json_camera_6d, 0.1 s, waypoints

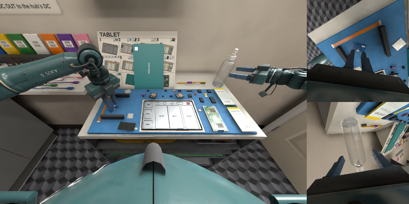R 429 -157 533, -63 -34 70, -76 48 -45, 84. L -189 6 461, 1 70 72, 63 -56 54, 20. Base. Head 0 46. Camera 389, 0 -70 -72
{"right": {"position": [0.429, -0.157, 0.533], "rotation": [0.178, 0.810, 0.559, -0.756, 0.476, -0.449], "gripper": 0.084}, "left": {"position": [-0.189, 0.006, 0.461], "rotation": [-0.780, -0.443, 0.442, 0.626, -0.564, 0.539], "gripper": 0.020}, "base": [0.000, 0.000, 0.000], "head": [0.000, 0.799]}

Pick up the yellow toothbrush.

{"right": {"position": [0.411, -0.130, 0.500], "rotation": [0.184, 0.809, 0.559, -0.756, 0.480, -0.446], "gripper": 0.063}, "left": {"position": [-0.190, 0.006, 0.461], "rotation": [-0.780, -0.444, 0.442, 0.626, -0.564, 0.539], "gripper": 0.020}, "base": [0.000, 0.000, 0.000], "head": [0.008, 0.792]}
